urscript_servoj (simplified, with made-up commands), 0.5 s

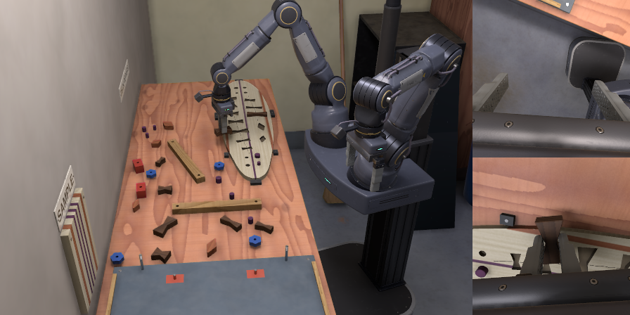R joints -17 28 -34 103 -6 49 -11, 444 -297 80, 0 0 -100, 3 -100 0, 19. L joints 23 -8 -1 90 -18 90 -26, 299 433 309, 0 0 -100, 0 -100 0, 110. Torso joints 532. Base. Camera 946 1376 1080, -26 -80 -54, -95 33 -2
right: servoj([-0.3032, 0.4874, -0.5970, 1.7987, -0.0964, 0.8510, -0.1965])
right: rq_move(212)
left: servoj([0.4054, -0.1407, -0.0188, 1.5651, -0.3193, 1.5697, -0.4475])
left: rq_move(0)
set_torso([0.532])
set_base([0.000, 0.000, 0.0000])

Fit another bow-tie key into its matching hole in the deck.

right: servoj([-0.1491, 0.3454, -0.7425, 1.9005, -0.1009, 0.7984, -0.2926])
right: rq_move(235)
left: servoj([0.4053, -0.1397, -0.0184, 1.5656, -0.3199, 1.5682, -0.4465])
set_base([0.000, 0.000, 0.0002])
